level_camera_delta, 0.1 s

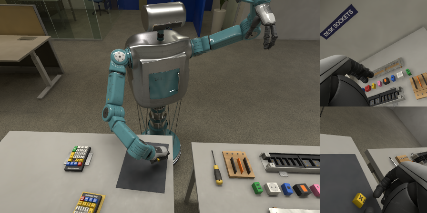R -1 794 449, -1 100 0, 91 1 42, 11, tips 18 29 107, 17 65 108, 6 44 74. L 423 289 735, 0 100 0, -35 0 94, 96, tips 15 12 123, 21 -106 124, 4 -106 125. Base. Camera 819, 0 68 73, 100 0 0

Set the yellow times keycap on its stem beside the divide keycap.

R500502507500500500501t500500500i500500500m500500500 B500500500
